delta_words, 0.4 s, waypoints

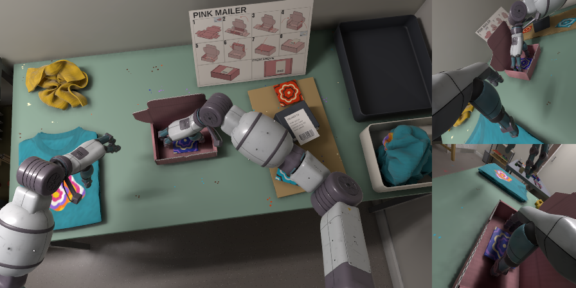R -118 1303 419, -2 100 0, -100 -1 -8, 106, tips 21 -6 154, 30 121 155, 6 121 154. L -362 1153 292, 0 100 -1, -53 0 -85, 119, tips 22 14 152, 30 -130 153, 5 -130 155. Base. Camera 2106, 0 95 30, 100 0 0

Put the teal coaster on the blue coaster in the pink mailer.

R up 20 near 5 ccw 1 close 6t500505500i500497501m500498500 L right 0 ccw 1t500500500i500501500m500500500 B499500500
